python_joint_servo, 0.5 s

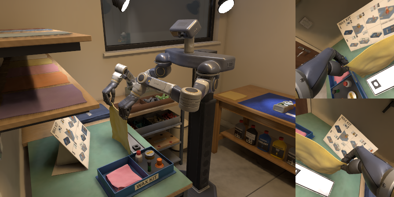R joints 56 65 -61 110 54 -91 39, 500 -219 1071, 0 14 -99, 100 1 0, 0, tips 14 40 125, 24 50 125, 7 52 127, -10 43 56, -22 42 51. L joints 25 92 -83 101 59 -81 75, 512 21 1070, 0 -8 -100, -100 6 0, 0, tips 16 -40 124, 25 -50 126, 6 -48 125, -10 -43 56, -22 -42 51. Torso joints 617. Base. Camera 955 988 1576, -49 -80 -35, -85 53 -3
right.servo_j([0.976, 1.133, -1.062, 1.924, 0.944, -1.581, 0.677])
right.gripper.move(0.000)
right.move_thumb(0.014, 0.040, 0.125)
right.move_index(0.024, 0.050, 0.125)
right.move_middle(0.007, 0.052, 0.127)
right.move_ring(-0.010, 0.043, 0.056)
right.move_little(-0.022, 0.042, 0.051)
left.servo_j([0.438, 1.598, -1.450, 1.757, 1.023, -1.413, 1.302])
left.gripper.move(0.000)
left.move_thumb(0.016, -0.040, 0.124)
left.move_index(0.025, -0.050, 0.126)
left.move_middle(0.006, -0.048, 0.125)
left.move_ring(-0.010, -0.043, 0.056)
left.move_little(-0.022, -0.042, 0.051)
torso.move(0.617)
base.move(0.000, 0.000, 0.000)

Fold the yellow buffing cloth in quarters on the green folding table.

right.servo_j([0.910, 1.142, -1.064, 1.790, 0.915, -1.515, 0.629])
right.move_thumb(0.016, 0.058, 0.119)
right.move_index(0.021, 0.041, 0.122)
right.move_middle(0.006, 0.042, 0.122)
right.move_ring(-0.011, 0.042, 0.056)
right.move_little(-0.021, 0.041, 0.052)
left.servo_j([0.408, 1.579, -1.467, 1.630, 1.012, -1.348, 1.223])
left.move_thumb(0.017, -0.056, 0.118)
left.move_index(0.021, -0.040, 0.121)
left.move_middle(0.006, -0.042, 0.121)
left.move_little(-0.021, -0.042, 0.051)
